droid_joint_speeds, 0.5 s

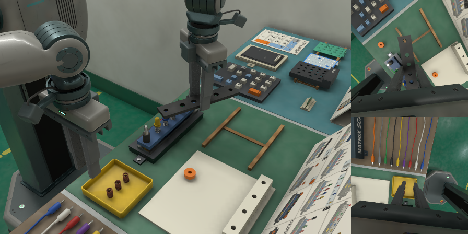R joints 110 54 -105 123 -80 85 -21, 498 -273 111, 0 0 -100, -100 4 0, 28. L joints 109 20 -105 101 -74 79 -42, 573 36 118, 0 0 -100, 87 -49 0, 40. Torso joints 597. Base. Camera 904 -568 622, -43 65 -63, 83 56 0

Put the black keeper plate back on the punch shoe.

[0.00, 0.00, 0.00, 0.00, 0.00, 0.00, 0.00, 0.78, 0.11, -0.11, -0.06, 0.21, 0.05, -0.14, 0.93, 0.77, -0.001, 0.000, 0.000, 0.000]
